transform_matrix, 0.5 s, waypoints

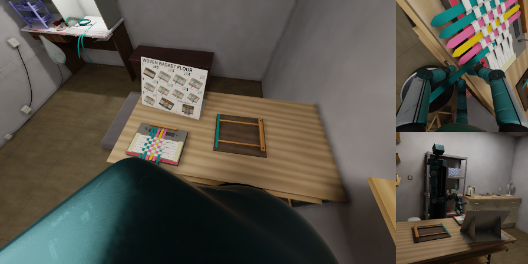R 75 364 42, 44 27 -85, 81 -52 26, 26, tips 0 -22 152, 17 10 151, -19 11 152. Base. Head 44 58. Camera 79 48 766, 38 37 -85, 70 -71 0
matrix: 0.378 0.812 0.445 0.075 0.809 -0.523 0.267 0.364 0.450 0.259 -0.855 0.042; gripper: 0.026; thumb: 0.000 -0.022 0.152; index: 0.017 0.010 0.151; middle: -0.019 0.011 0.152
base: 0.000 0.000 0.000
head: 0.776 1.016

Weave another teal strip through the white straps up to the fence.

matrix: 0.380 0.813 0.440 0.024 0.810 -0.523 0.266 0.333 0.446 0.255 -0.858 0.038; index: 0.018 0.010 0.152; middle: -0.018 0.010 0.152
base: -0.001 0.000 0.000
